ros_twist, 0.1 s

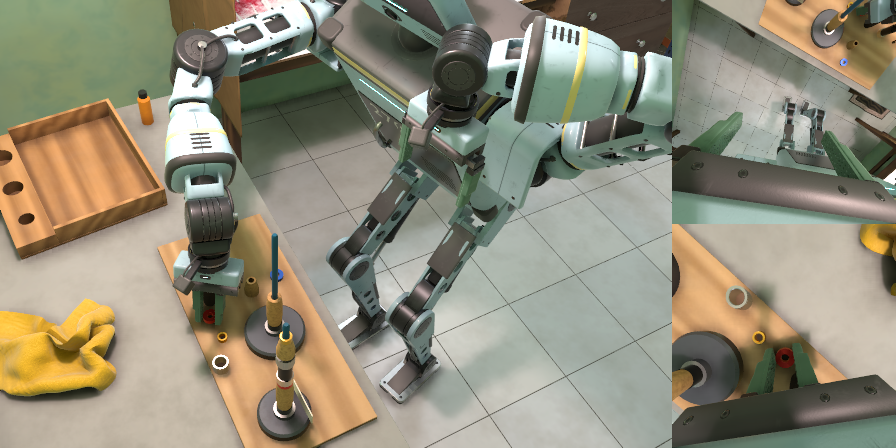R 604 19 33, 20 17 -97, 66 -75 1, 25. L 299 210 356, 0 0 -100, 0 -100 0, 110. Base. Camera 920 620 1061, -47 -46 -75, -75 66 7

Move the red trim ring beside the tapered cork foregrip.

right_twist: {linear: {x: -0.012, y: -0.006, z: 0.190}, angular: {x: 0.00, y: 0.00, z: 0.00}}
right_gripper: {position: 0.000}
left_twist: {linear: {x: 0.000, y: 0.000, z: 0.000}, angular: {x: 0.00, y: 0.00, z: 0.00}}
left_gripper: {position: 0.110}
cmd_vel: {linear: {x: 0.000, y: 0.000}, angular: {z: 0.00}}
